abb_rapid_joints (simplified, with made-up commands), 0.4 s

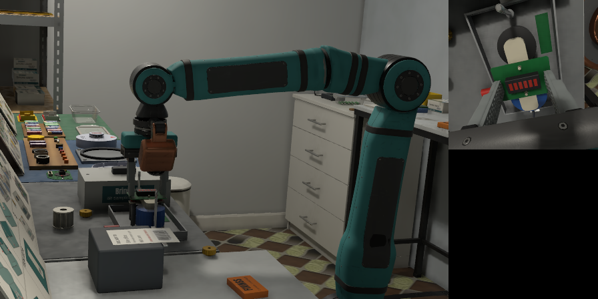R joints -1 -11 108 0 83 -95, 548 8 83, 0 0 -100, -99 -11 0, 56. Base. Camera 708 1407 465, -22 -95 -20, -98 21 6
MoveAbsJ [-1.0,-10.6,107.6,-0.2,82.8,-95.3], v10, fine, tool0;
g_MoveTo 56.3;
Set_base [0.0,0.0,0.0];

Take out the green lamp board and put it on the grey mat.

MoveAbsJ [-0.9,-10.6,107.7,-0.2,82.7,-95.3], v10, fine, tool0;
g_MoveTo 16.3;
